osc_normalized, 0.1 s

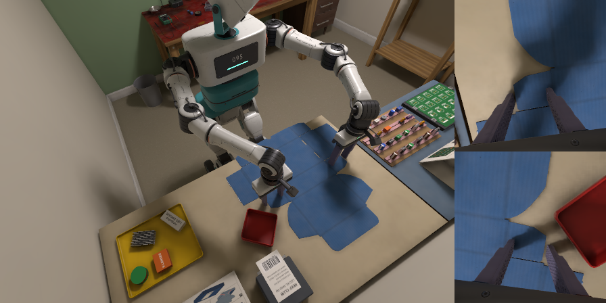R 626 -145 15, 0 7 -100, 1 -100 -7, 60. L 622 179 15, 0 -7 -100, 1 -100 7, 60. Base. Camera 906 -395 824, -56 21 -80, 47 87 -10

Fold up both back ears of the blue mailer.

[0.003, 0.017, 0.006, 0.000, 0.000, 0.000, 0.06, 0.006, -0.019, 0.000, 0.000, 0.000, 0.000, 0.06, 0.000, 0.000, 0.000]
